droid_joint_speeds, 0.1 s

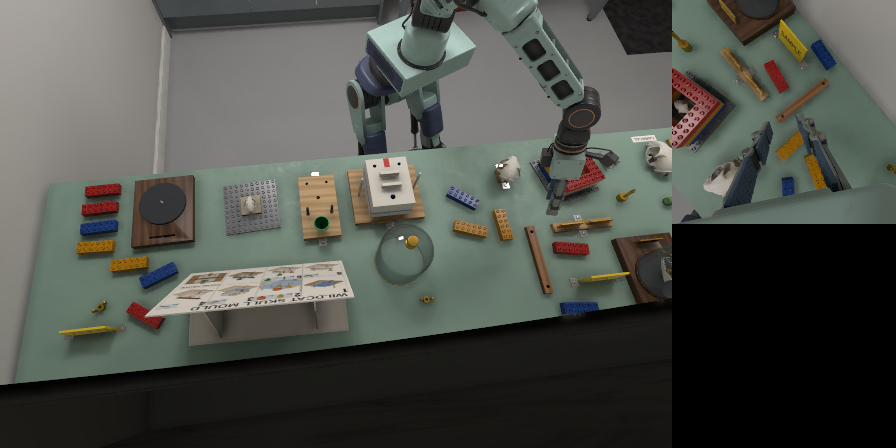R joints 44 39 58 106 125 -37 -1, 615 6 163, 40 6 -91, 62 -75 23, 44. Torso joints 359. Base. Camera 662 -712 1028, -30 21 -93, 51 86 3

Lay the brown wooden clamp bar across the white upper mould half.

[0.01, -0.01, 0.01, 0.01, 0.00, 0.00, 0.00, 0.68, 0.000, 0.053, 0.079, -0.01]
